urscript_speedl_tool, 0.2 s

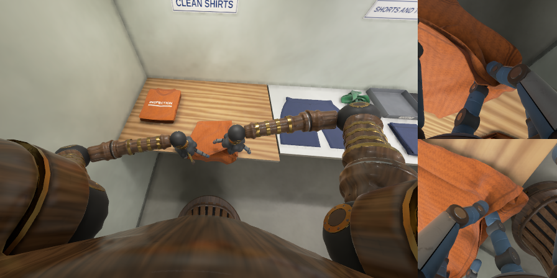R 147 811 402, 8 97 23, -30 24 -92, 0, tips 0 -11 182, 116 0 177, 0 7 183, -116 0 176. L -127 863 400, 8 97 23, -30 24 -92, 0, tips 0 12 182, 126 0 173, 0 -8 183, -116 0 177. Base. Head 5 60. Camera 1698, 0 87 50, 100 0 0

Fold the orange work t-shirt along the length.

speedl(in_tool([0.000, 0.000, 0.000, 0.00, 0.00, 0.00]), a=5) # right
rq_move(255) # right
set_thumb([0.000, 0.000, 0.000]) # right
set_index([0.000, 0.000, 0.000]) # right
set_middle([0.000, 0.000, 0.000]) # right
set_ring([0.000, 0.000, 0.000]) # right
speedl(in_tool([0.001, 0.005, -0.002, 0.00, 0.00, 0.00]), a=5) # left
rq_move(255) # left
set_thumb([0.000, 0.148, 0.071]) # left
set_index([0.061, 0.000, -0.044]) # left
set_middle([0.000, -0.206, 0.109]) # left
set_ring([-0.084, 0.000, -0.049]) # left
set_base([0.000, 0.000, 0.00])
set_head([0.00, 0.00])
